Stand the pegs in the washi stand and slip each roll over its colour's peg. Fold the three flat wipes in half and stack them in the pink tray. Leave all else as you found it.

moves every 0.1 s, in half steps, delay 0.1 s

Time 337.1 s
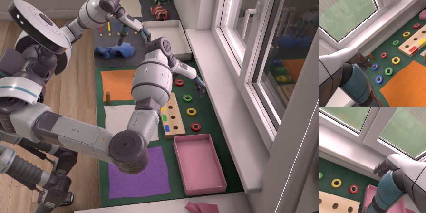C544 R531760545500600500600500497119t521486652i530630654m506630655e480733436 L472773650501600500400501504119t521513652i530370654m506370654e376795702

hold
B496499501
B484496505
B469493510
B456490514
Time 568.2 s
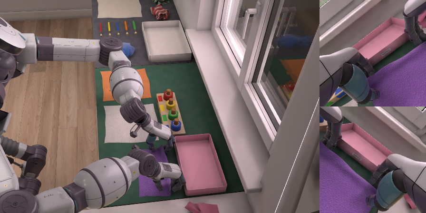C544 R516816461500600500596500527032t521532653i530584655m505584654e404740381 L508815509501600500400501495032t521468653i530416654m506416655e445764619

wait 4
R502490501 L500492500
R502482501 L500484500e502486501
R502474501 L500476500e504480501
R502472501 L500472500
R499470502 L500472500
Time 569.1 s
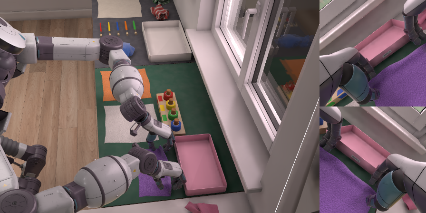C544 R516811461500600500596500527032t521532653i530584655m505584654e404739381 L507812509501600500400501495032t521468653i530416654m506416655e445761619

R493472502500502500500e496482499 L496472501
R479480500500504500500e486488491 L484480499500502500500
R467486498501504498500e474496484 L474484496499504498500
R457496497501504498500 L466494496499504496500
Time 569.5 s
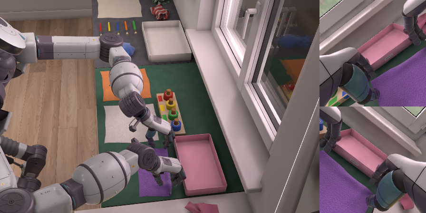C544 R513806461501600500597499525032t521532653i530584655m506584654e401737379 L505807509501600500400501496032t521468653i530416654m506416655e445759620

R454500499501504498500 L460498494501506496500
R453506498501506498500 L458506493501506496500
R454506499 L460510494501506496500
R461510498500504500500 L468514494501504498500e498504506
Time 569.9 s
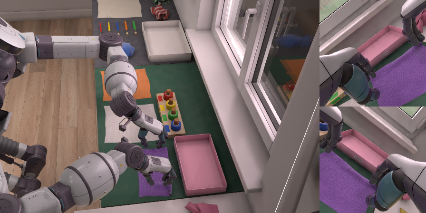C544 R504807461503600501598497522032t521532653i530584655m506584654e394739375 L497806507505600500400505500032t521468653i530416654m506416655e444761622

R469514499500504500500 L478516495
R479520500 L488518498
R486524498 L492522500
R490526499 L494524498
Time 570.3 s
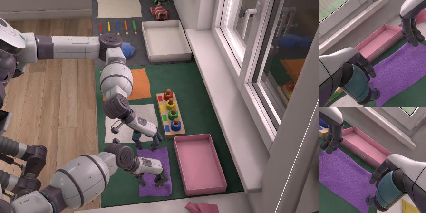C544 R498810461503600501598497520032t521532653i530584655m506584654e390740373 L493810507505600500400505501032t521468653i530416654m506416655e444763622

R494524500e500500500 L494524498
R496522499 L494522498
R496518499 L496518501
L498510499
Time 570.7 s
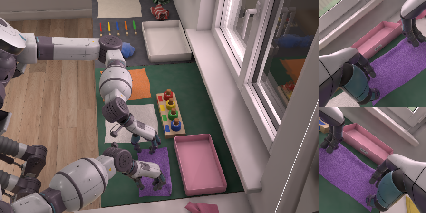C544 R496815460503600501598497520032t521532653i530584655m506584654e390741373 L491815506505600500400505501032t521468653i530416654m506416655e444765622

R500504500
hold
hold
R498502501 L499504502
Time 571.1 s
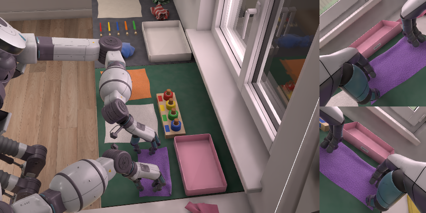C544 R496816460503600501598497520032t521532653i530584655m506584654e390741373 L491816506505600500400505501032t521468653i530416654m506416655e444766622

R498506501 L499506502
R498508501 L499508502
R498508501 L500508500500502500500
R498508501501500498500 L500508500
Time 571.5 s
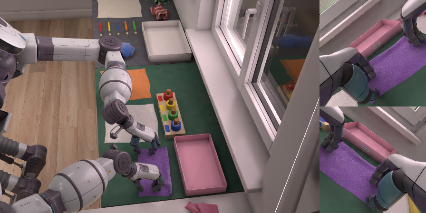C544 R496817461503600501598497520032t521532653i530584655m506584654e390742373 L491817507505600500400505502032t521468653i530416654m506416655e443766623

R498506501 L499506502
hold
R500502500
Rt501499500 L500504500
hold
Rt501501501i500498500m500498500 Lt500498500i500501500m500502500
R502502501t500504501i500494500m500495500 Lt500494500i500504500m500505500
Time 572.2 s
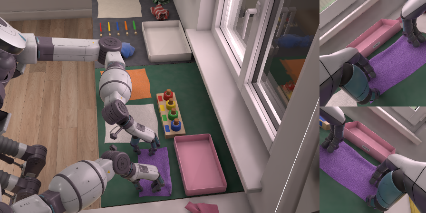C544 R495818461504600501598496520032t521532653i530584655m506584654e390742373 L491818507505600500400505502031t522468653i530416654m506416655e443767623

R504502501 L504504499m500505500e501496498
R506504502t501506500i500495500m500495500 L506504500i500504500m500505500e501496498
Rt501506498i500497499m500499499 L506504500t500495500i500504500e501498498
R504504499t501510497i500495498m500498499 L506504502t500496499i500501500m500501500e501500498
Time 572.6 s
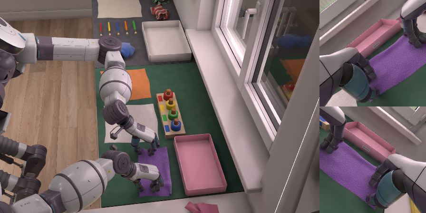C544 R496818461504600501598496520023t521535654i530578655m506578654e390742373 L491818507505600500400505502023t521464654i530421654m506422655e443766623

R506504500t501510497i500495498m500497499 L506504500t501492498i500503499m500502499
Lt501489497i500504499m500503499
R502500501t500503500i500498500
hold
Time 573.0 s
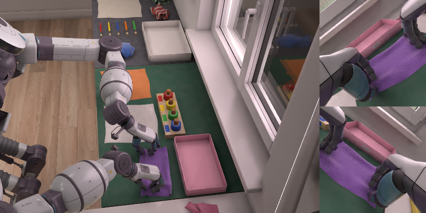C544 R497818461504600501598496520008t522545651i530573653m506575653e391742373 L492818507505600500400505502011t522456652i530425654m506425654e443766623

Lm500501500
Rt500501500i500499500 Li500501500
Rt500499501i500501501m500500501
R500498500t500497501 Lt500501501
R500496500 L502502501t499502501i500499500
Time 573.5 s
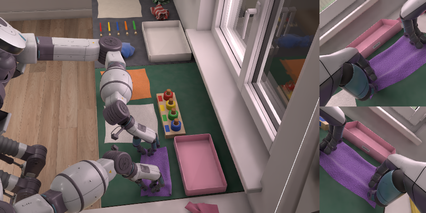C544 R497818461504600501598496520009t522545652i530573654m506575654e391742373 L492818507505600500400505502007t522454651i530426653m506426654e443766623

R500494500 Lt499503501
R500494500 L502502501i500498501
Rt499496501i500503501m500502501 Lt500503501
Li500498501m500499501
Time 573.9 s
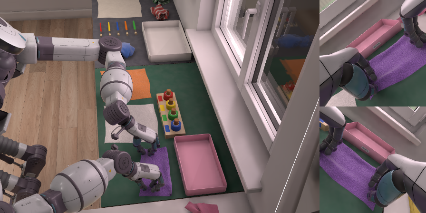C544 R497817461504600501598496520012t522542653i530574654m506576654e391742373 L493818507505600500400505502009t522456652i530425654m506426653e443766623

Rm500501500
Ri500501500
Rt500499500 L500504500t500501500i501500500m500500501
R500500500t500496500i500504500m500504500 Lt500497500i500502500m500501500
Rt500492500i500508500m500508500 Lt500495499i500504499m500502500
Lt500495499
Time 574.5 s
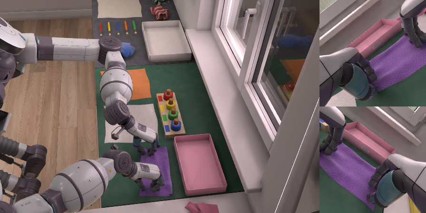C544 R496817461504600501598496520021t521537653i530579655m506579654e391742373 L493818507505600500400505502009t522456652i530426654m506427654e443766623

R500498500 Lt500495499i500503499m500502500
R498498499501500498500
Li500502499m500502499
Lt500497499i500503499
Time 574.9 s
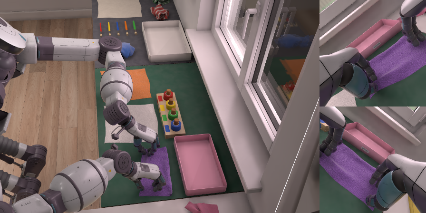C544 R496817461505600501598495520032t521532653i530584655m506584654e390742373 L493818507505600500400505502003t522452652i530428653m506428654e443766622

hold
Li500502500m500501500
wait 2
Lm500501500
hold
Li500502499
R500502500 Lm500501500
R498506499
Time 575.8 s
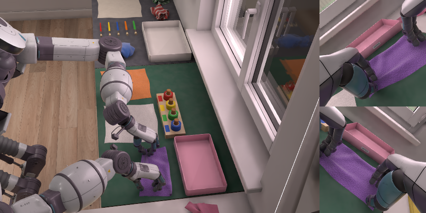C544 R496817461505600501598495520032t521532653i530584655m506584654e390742373 L493818507505600500400505502001t522451652i530429653m506430653e443766623

R496508499
R496508499
hold
hold
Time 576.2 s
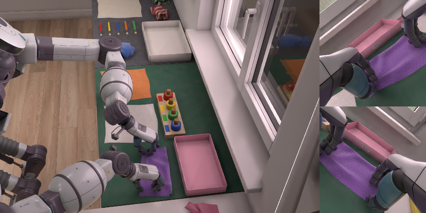C544 R496818461505600501598495520032t521532653i530584655m506584654e390742373 L493818507505600500400505502001t522451652i530429653m506430653e443766623

hold
R502502501t501503500i500496500m500496500
R504504501t501504500i500497500m500499500
Rt501508499i500495499m500498500
R504504499t501511498i500495498m500498499
Ri500495499
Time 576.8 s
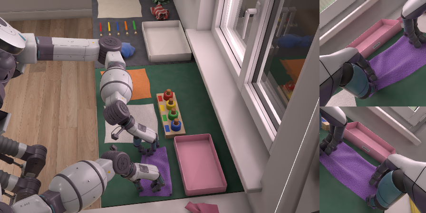C544 R496818461504600501598496520025t521536653i530580654m506582654e390742373 L493818507505600500400505502001t522451652i530429653m506430653e443766622

Rm500498499
Rt500503499
Rt500501500
Rt500498501i500501500m500499501
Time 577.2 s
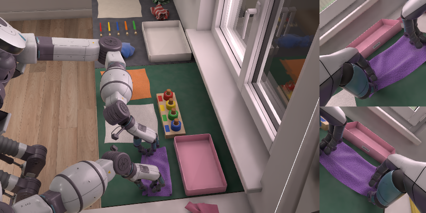C544 R496818461505600501598495520015t522542652i530576654m506580654e390742373 L493818507505600500400505502001t522451652i530429653m506430653e443766622

Rt500497501m500500501
hold
Rt500498501
R502502501t500501500i500499500m500499500
Rt500504499i500497499m500498499
R504504501i500496499m500497499
R506504502t500504499
Ri500499500
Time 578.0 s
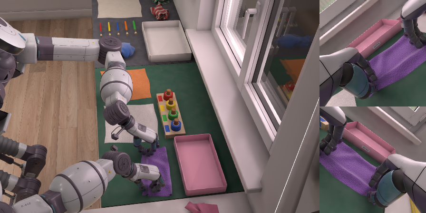C544 R497818461505600501598495520012t522544652i530574653m506577653e391742373 L493818507505600500400505502001t522451652i530429653m506430653e443766622

hold
Rt500503499
Ri500499500
hold
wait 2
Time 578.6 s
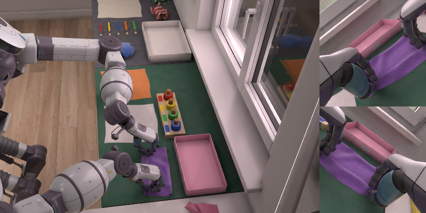C544 R497818461505600501598495520007t522547651i530572653m506576653e391742373 L493818507505600500400505502001t522451652i530429653m506430653e443766622

hold
hold
hold
R502502501
Rm500499500
R502502501
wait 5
Rt500502500i500499500 Lt500496499i500503500m500501500
Rt501506499i500497499m500498500 Lt501492498i500505499m500502500
Ri500496499 Li500506498m500503499
Rt501505499m500498500 Lt501491497
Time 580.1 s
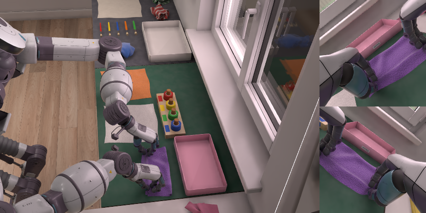C544 R497818461505600501598495520002t522550651i530570652m506574653e391743373 L493818507505600500400505502000t522451652i530430654m506432653e443766623

Rt500505499i500496500m500498500 Lt501491497i500506498m500503499
Ri500496499
Rt500506498i500495499m500498500
Rm500497500 Li499507498
Ri500495499
R502498499t501507498i500494498 L502498501
R502494499 L502494501t501490497
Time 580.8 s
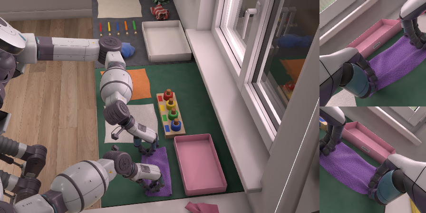C544 R497818461505600501598495520000t522550651i530570653m506571653e391742373 L493818507505600500400505502000t522450652i530430654m506433653e443766623

R502490501t501508498m500499499 L502490501
R502488501 L502488501
R502488501i499493498m500498500 L502488501i500507498
R502488501 L502488501
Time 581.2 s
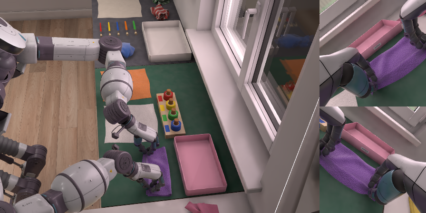C544 R498816461505600501598495520000t522551651i530570654m506570653e391742373 L493816507505600500400505502000t522450652i529430654m506433653e443765623

R502488501 L502488499
R502488501t501509497i500492497m501498499 L502488499m501503499
R502488501 L500490500
R500490500 L500490500
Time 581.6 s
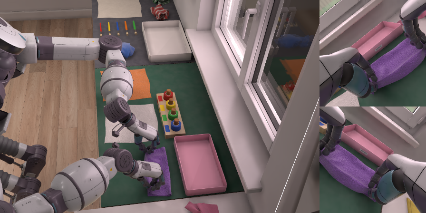C544 R498814461505600501598495520000t522551652i530570654m506569653e391741373 L493814507505600500400505502000t522450652i530430654m506433653e444764623

R500494500
hold
hold
hold
L500500500
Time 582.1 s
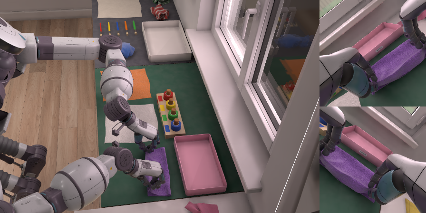C544 R498813461505600501598495520000t522551652i530570654m506569653e391741373 L493813507505600500400505502000t523450652i530430654m506433653e444764622

R502496501i499492498 L502496501e502490501
R506490500t501508498i499493498e507486504 L506488502t500491497
R512482502e509484505 L510480503
R516476501500498500500e507492504 L513476504500498500500m500502500
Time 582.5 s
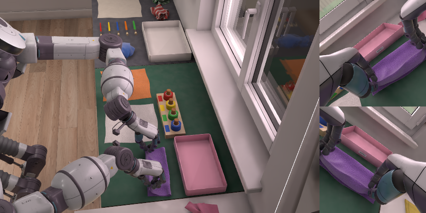C544 R499811461505600501598495520000t522551652i529570654m506569653e392739374 L494811507505600500400505502000t522450652i530430654m506433653e444762623

R518474501 L516474503t500492498i500506498
R516474501 L514474502
R516476503 L513476504500498500500
R518474501 L515472505t500491497i500507498m500503499
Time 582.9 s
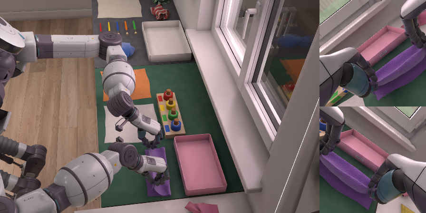C544 R503805462504600501598495521000t522551652i529570654m506569653e394738375 L498805508505600500400505501000t522450652i530430654m506433654e444758622

R518474501498498499500 L514474502
R516474501 L514474502
R518472501501498498500 L516470503501498498500
R522468503501498496500 L520466504499496496500
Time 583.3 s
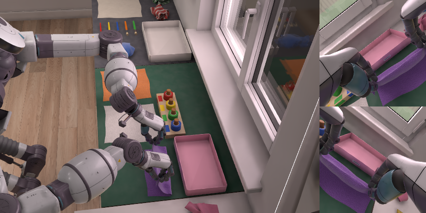C544 R507799462505600501597495522000t522551652i529570654m506569653e396737376 L501799509506600500400506500000t523450652i530430654m506433654e445756622

R526464504501498496500e510484507 L524462503499496496500e504476499
R528462504501498496500 L524462503499498496500
R529460502502498494500 L524462503501498496500
R526460504502498494500 L526462504502498494500
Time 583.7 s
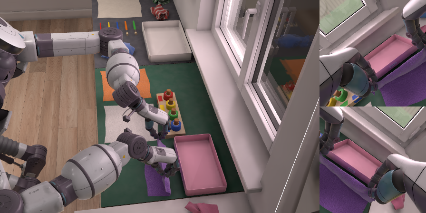C544 R513791463508600502597492523000t522551652i529570654m506569653e398734378 L506791509509600500400509498000t523450652i530430654m506433654e446751621

R526462504501498496500 L526460504500498494500
R528462504501496496500 L524460505499498496500
R528462504499496496500 L524460505499496496500e501474496
R529462502502498494500 L524462503499496496500e502472494
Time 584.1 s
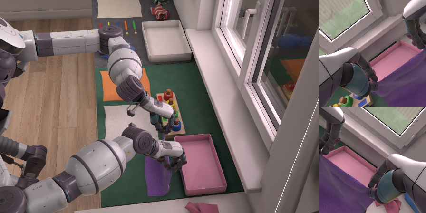C544 R519783464511599503596489526000t522551652i529570654m506569653e401732380 L512782510512599500401512496000t523450652i530430654m506433654e446747620

R526460504502498494500 L524460503500498494500
R524462503 L524462505
R524458505501500496500e512482510 L522460505501500496500e501492498
R524458503502500494500 L522458505499500496500e501476496
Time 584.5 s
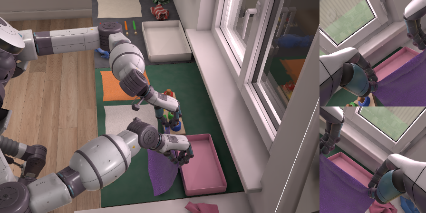C544 R525774465514599504595486526000t522551652i529570654m506569653e404729382 L517774511515599501401515495000t523450652i530430654m506433654e447743619

R524458503500500494500 L520458504500500494500
R522458503502500494500 L520456504
R522458505501500496500 L520460502501500496500
R522458505501500496500 L522458503500500494500
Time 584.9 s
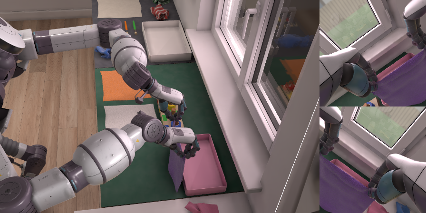C544 R530765465517598505595482526000t522551652i529570654m506569653e406727384 L521764512518598501402518495000t523450652i530430654m506433654e447738618

R524462505501500496500 L522466505
R524472503501500496500e513486512 L523476507
R524484503 L524484505501500498500e502488494
R526492504 L524492503e499486498
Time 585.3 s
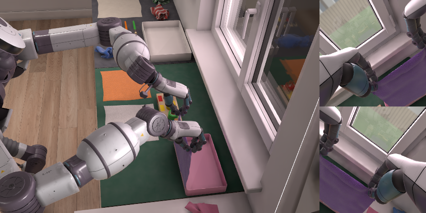C544 R535759466519598506594480526000t522551652i529570654m506569653e409724387 L526759513521598501402521495000t523450652i530430654m506433654e447735617

R526496504 L526496504e499492498
R526498504 L525500506e502502494
R524504503 L524506505e504508493
R524502505 L522500503e501502496
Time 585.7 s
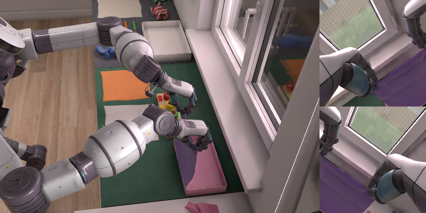C544 R540759467519598506594480526000t522551652i529570654m506569653e413723390 L532759514521598501402521495000t523450652i530430654m506433654e447734616

R516500503 L516500503
R506498502499500498500
hold
hold
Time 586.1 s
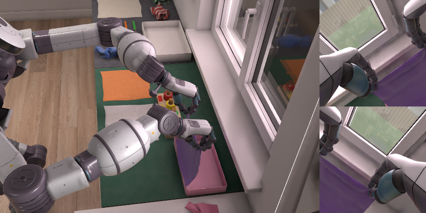C544 R542759468520598505594479526000t522551652i529570654m506569653e415723391 L534759514521598501402521495000t523450652i530430654m506433654e447735616

hold
hold
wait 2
R498492499 L498490499
R495484496502500501500 L497484497
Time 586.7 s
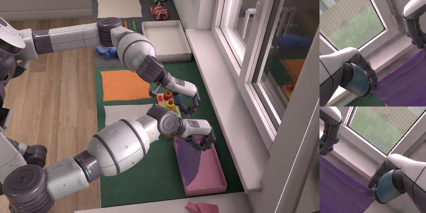C544 R542759468520598505594479526000t522551652i529570654m506569653e415723391 L534758514521598501402521495000t523450652i530430654m506433654e447734616

R493478496 L493478496
R493478496 L493480496
R492484498 L493486496
R492494498 L492496498
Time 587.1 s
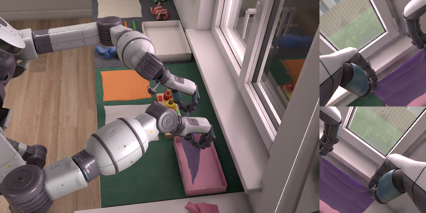C544 R541754467520598506594479526000t522551652i529570654m506569653e413722390 L532754513521598501402521495000t523450652i530430654m506433654e447732615

R494506498 L494506498
R496514499 L496514499
R496520499 L498520499
R498524499 L498524499e498504506
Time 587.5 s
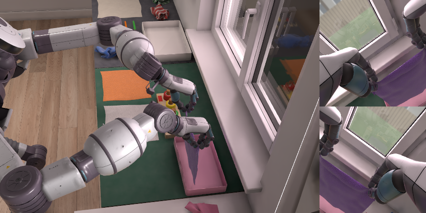C544 R540756467520598506594479526000t522551652i529570654m506569653e412723389 L531756513521598501402521495000t522450652i530430654m506433654e447734615

R498526499 L498526499e498504506
R498528501 L498524499e502514501
R500530500 L499528502e501518502
R504526501 L504526501
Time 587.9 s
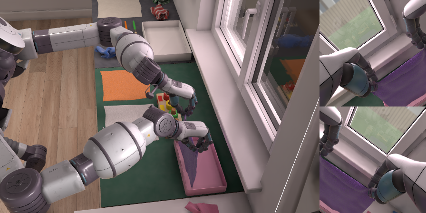C544 R539762467520598506594479526000t522551652i529570654m506569653e412726389 L531761513521598501402521495000t522450652i530430654m506433654e447736616

R510518503 L510520503
R513516504 L513518504
R518514503 L518514503
R520512502 L520512502
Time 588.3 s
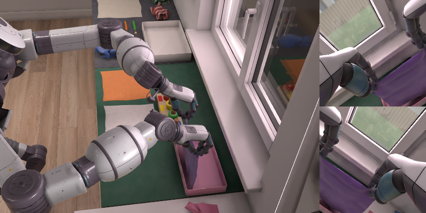C544 R542766467520598506594479526000t522551652i529570654m506569653e414727390 L533765513521598501402521495000t522450652i530430654m506433654e447739616

R518512501 L520510502
R516508503e510498509 L516508503
R510504501e506496506
Re501494502 L502502501
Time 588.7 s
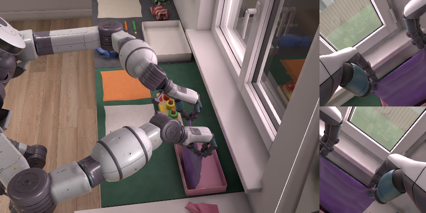C544 R545768468520598506594479526000t522551652i529570654m506569653e416727392 L537768514521598501402521495000t522450652i530430654m506433654e448740615

hold
hold
R500502500
hold
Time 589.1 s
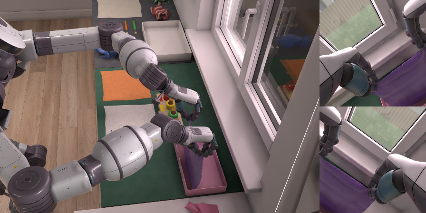C544 R545768468520598506594479526000t522551652i529570654m506569653e416726392 L537768514521598501402521495000t522450652i530430654m506433654e448740615

hold
R498502501
hold
hold
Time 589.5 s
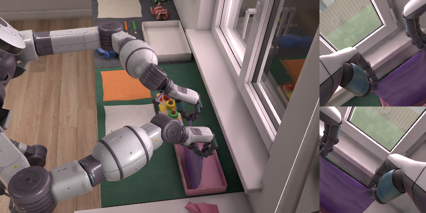C544 R545768468520598506594479526000t522551652i529570654m506569653e416726392 L537768514521598501402521495000t522450652i530430654m506433654e448740615

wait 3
R506508500 L506506502501498498500
R512516502501500498500 L514514502
R518524501 L520524502501500496500e501506498
R522526503501500496500 L522528503e501508498
